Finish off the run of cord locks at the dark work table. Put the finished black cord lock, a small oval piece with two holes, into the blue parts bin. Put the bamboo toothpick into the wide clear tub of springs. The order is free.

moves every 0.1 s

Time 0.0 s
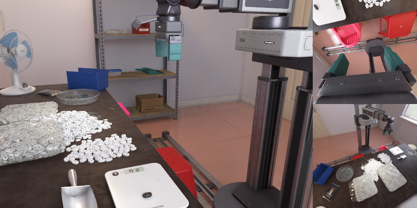C518 R510535462500600500466500594094e531486476

R500500500500500500460
R497500505500501500460
R491500512500503501460
R484500522499506502500
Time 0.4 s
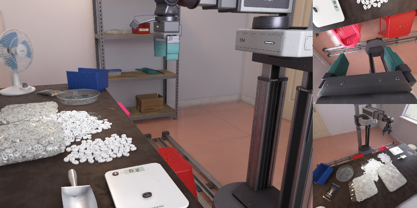C518 R508535466499600500469500595089e530486478

R479500529499509503500
R475500536499510503460
R471500540499511504460
R469500544500512504460
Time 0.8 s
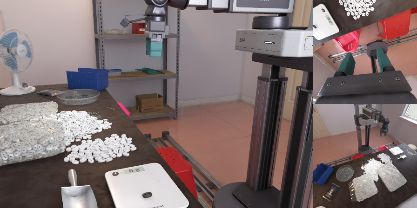C518 R497534481495600498484501599053e524486490

R469499545500512504461
R469499545500512505500
R469499546500512505500
R468500547501512505500
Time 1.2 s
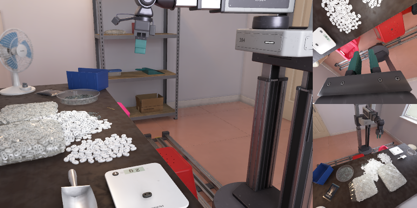C518 R485534501488599499501501600019e516486505

R469500547501512504500
R469499547501512504500
R469498548501512504500
R469498549501512504500
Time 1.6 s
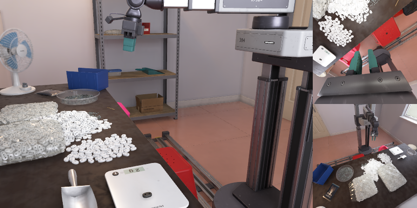C518 R472534520483599502518501598019e507486520

R469499550502512505500
R470499550502512505500
R470498550502512504500
R471498551502512504500
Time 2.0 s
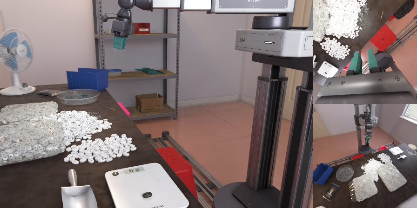C518 R462533539479598507532500595019e497486535

R471498551502512504500
R471498552502512504500
R471498552502512504500
R473498550502511504500
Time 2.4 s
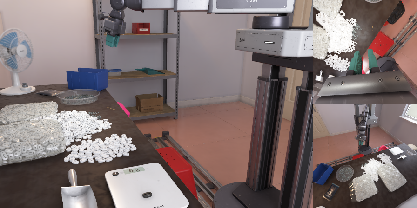C518 R449532563475596514550501587019e487486551

R476498546503510503500
R480498540503509503500
R484499532502508502500
R488499524501506502500
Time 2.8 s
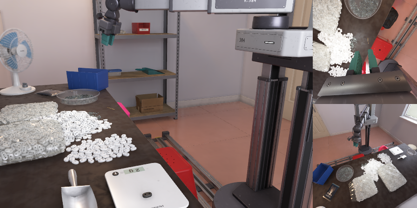C518 R442532579474595519560500580019e480486563

R492499515501503501500
R496500508501502501500
R498500504
hold
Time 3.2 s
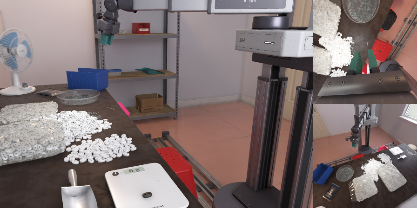C518 R440532582474594521562500578019e478486567

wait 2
R500501500
R500504500
R500508500e500508500
R500512500e500512500
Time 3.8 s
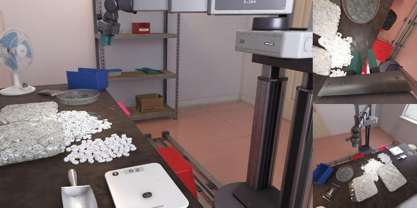C518 R440533582474594521562500578019e478487567

R500516500e500516500
R500520500e499520500
R500524500e499522500
R500527500e498523501
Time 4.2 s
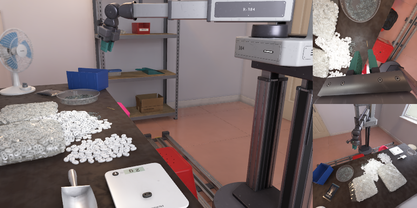C518 R440541582474594521562500578019e478495567

R500529500e498523501
R500529500e498523501
R500529500e499523500
R500529500e499523500
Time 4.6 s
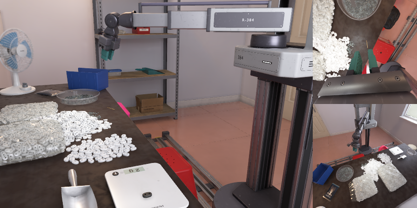C518 R440551582475595520562500578019e477505567

R500529500e499523500
R500529500e500523500
R500529500e500523500
R500528500e500523500
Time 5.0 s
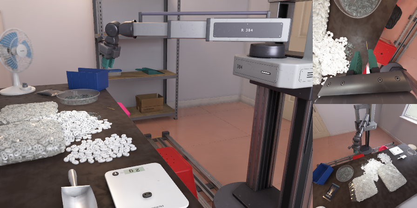C518 R440561582475595520562500578019e477515567

R500529500e500523500
R500529500e499523500
R500529500e499523500
R500529500e500523500
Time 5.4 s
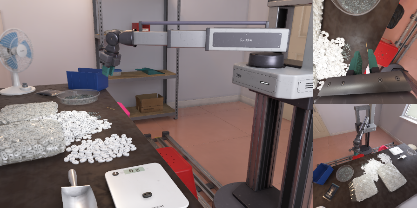C518 R440570582475595520562500578019e477525567

R500529500e500523500
R500529500e500523500
R500529500e500523500
R500528500e500523500
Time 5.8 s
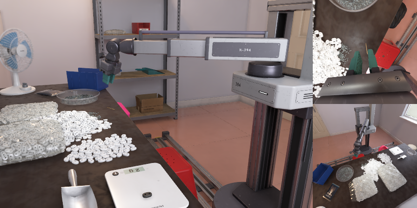C518 R440581582475595520562500578019e477535567

R500529500e499523500
R500528500e500523500
R500528500e500523500
R500529500e499523500
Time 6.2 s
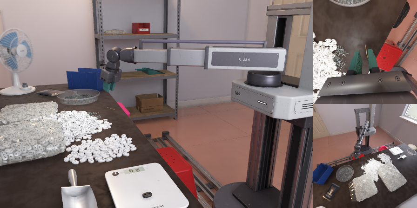C518 R440591582475595520562500578019e477545567

R500528500e500523500
R500529500e499523500
R500528500e500523500
R500528500e500523500
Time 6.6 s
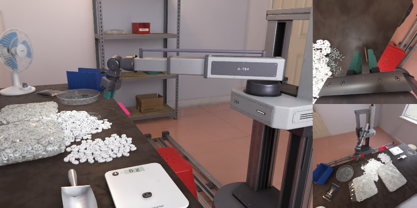C518 R440601582475595520562500578019e477555567

R500526500e501523499
R500522500e502523498
R500517499e501517499
R500510500e500510499
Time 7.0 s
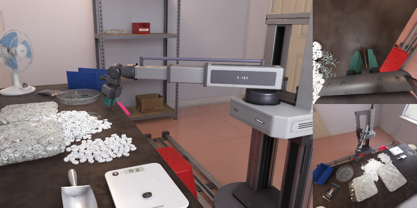C518 R440610582474594521562500578019e477564567

R500504500e500504500
hold
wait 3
R500501500
R500502500
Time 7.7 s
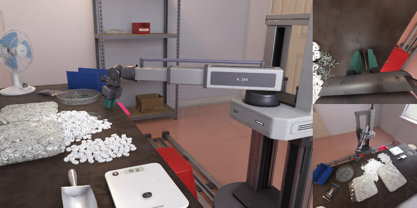C518 R440611582474594521562500578019e478566567

R500503500
R500504500
R500505500
R500505500
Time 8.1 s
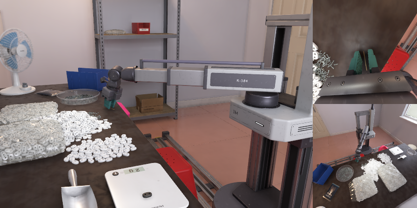C518 R440613582474594521562500578019e478567567

R500504500
R500500500e501499500
R498502500
hold
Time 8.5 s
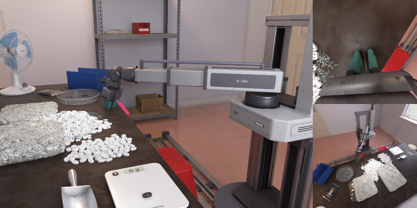C518 R440613582474594521562500578019e477567567

hold
hold
hold
R498501500
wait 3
R498501500500500501481
hold
hold
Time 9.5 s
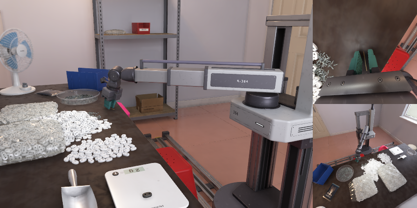C518 R440613582474594521562500578019e477567567

hold
hold
hold
hold
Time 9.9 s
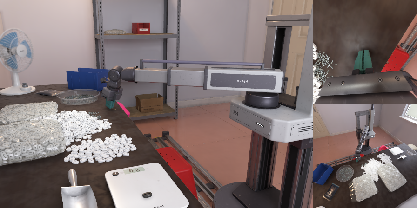C518 R441613582474594521562500578001e477567567

hold
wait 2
R498499500
R498494500e499493499
R498485500e499485499
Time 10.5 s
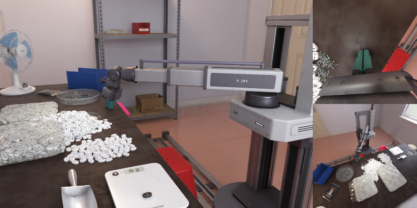C518 R440613582473594521562500578001e477567567

R500476500e500479499
R500472500e501476498
R500471500e501476498
R500474500500500499500e500477499
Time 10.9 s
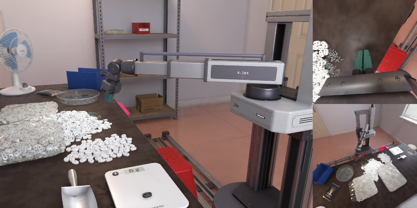C518 R440603582472594521562500578001e478557567

R500481500e498480500
R500490500e499490500
hold
hold
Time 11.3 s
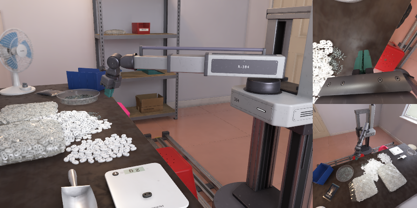C518 R440598582474594521562500578001e477552567

B500499500
B500491500
B500477500
B500461500
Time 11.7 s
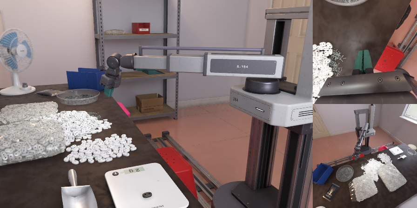C518 R439598586473594521562500578001e476552570

B500450500
B500443501
B500440501
B500444500
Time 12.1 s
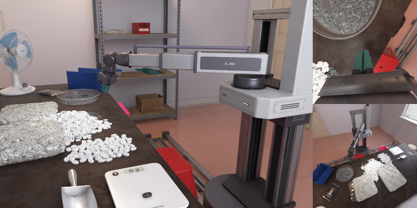C518 R431598608474594521562500578001e468552592

B500451500
B500462500
B500476500
hold
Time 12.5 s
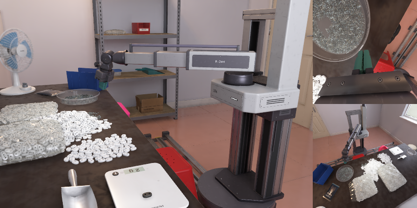C518 R425598625474594521562500578001e462552609

hold
R499499499 B500500500
R490500500
R479500500
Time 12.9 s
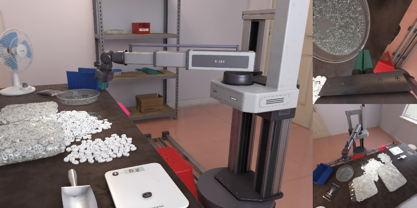C518 R423598625474594521562500578001e460552609

R468499499501500501500
R460499499
R452500499501500502500
R449499499
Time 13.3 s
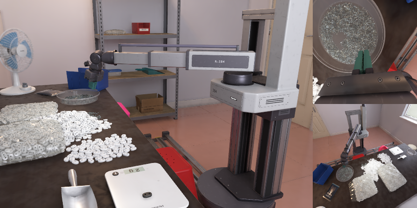C518 R407598625472594522562500578001e445552609

R453499499
R459499499501500501500
R469499499
R479499499
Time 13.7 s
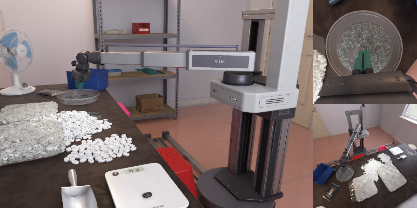C518 R390597625472593523562499578001e428552609

R489499500500500501500
hold
hold
hold
hold
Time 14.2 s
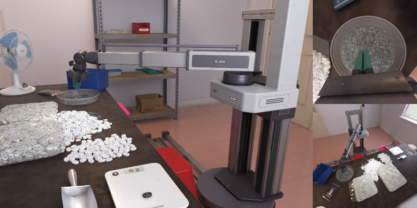C518 R387597625471593523562500578001e426552609

R500502500
R500509500e500509500
R500518500e500517500
R500525500e500523501
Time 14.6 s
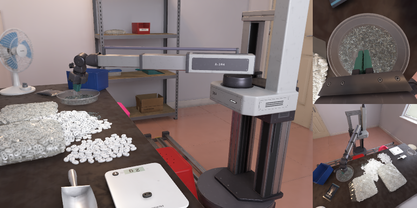C518 R387602625471593523562500578001e426555609

R500527500e499524501
R500524500e500523500
R500518500e501519500
R500509500e501509500
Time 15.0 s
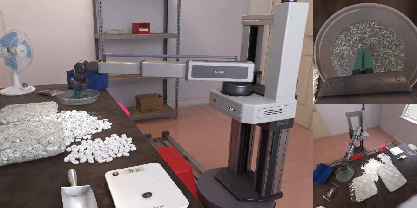C518 R387610625471593523562500578001e426565609

hold
hold
R500500500500500500519
R500500500
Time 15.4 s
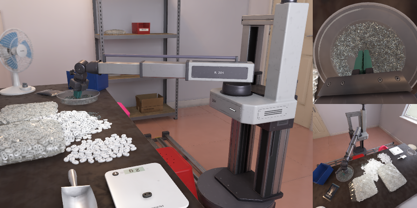C518 R387611625471593523562500578001e426565609

hold
hold
hold
hold
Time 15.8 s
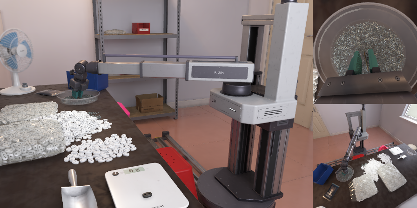C518 R387611625471593523562500578020e426565609

hold
hold
hold
hold
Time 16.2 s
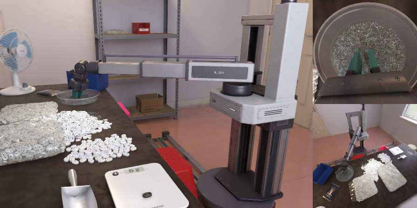C518 R387611625471593523562500578020e426565609

hold
hold
hold
hold
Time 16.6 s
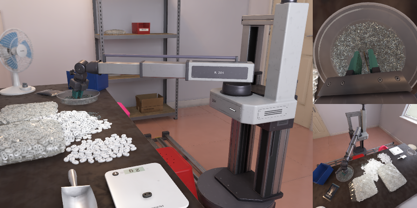C518 R387611625471593523562500578020e426565609

hold
hold
hold
hold
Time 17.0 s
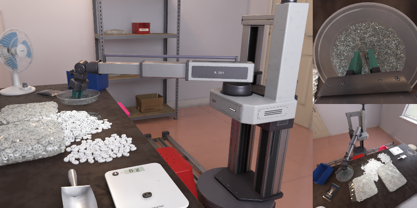C518 R387611625471593523562500578020e426565609

R500497500
R500491500e500491500
R500482500e501483500
R500475500e502478499
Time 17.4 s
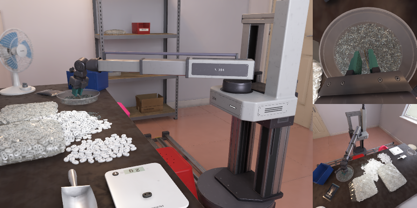C518 R387606625471593523562500578020e426562609

R500470500e503476498
R500470500e502477499
R500472500e501477499
R500476500e499477501
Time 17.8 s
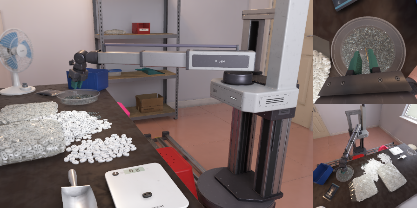C518 R387595625470592524562500578020e426552609

R500484500e498483501
hold
hold
hold
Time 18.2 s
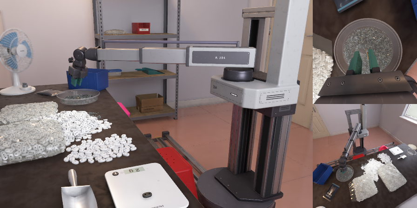C518 R387592625471593523562500578020e426547609

hold
hold
hold
hold
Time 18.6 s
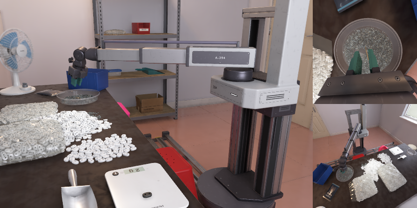C518 R387592625471593523562500578020e426547609

hold
hold
hold
hold
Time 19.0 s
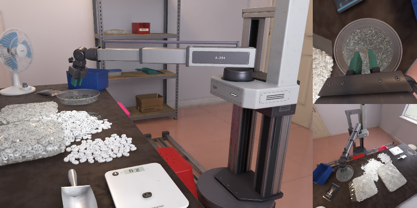C518 R387592625471593523562500578020e426547609

hold
hold
hold
hold
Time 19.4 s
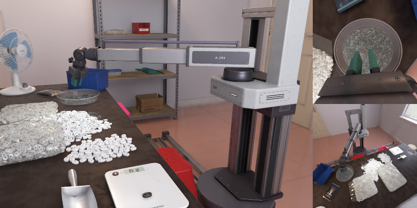C518 R387592625471593523562500578020e426547609

hold
hold
hold
hold
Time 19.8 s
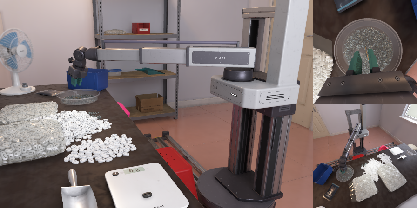C518 R387592625471593523562500578020e426547609

hold
hold
hold
hold
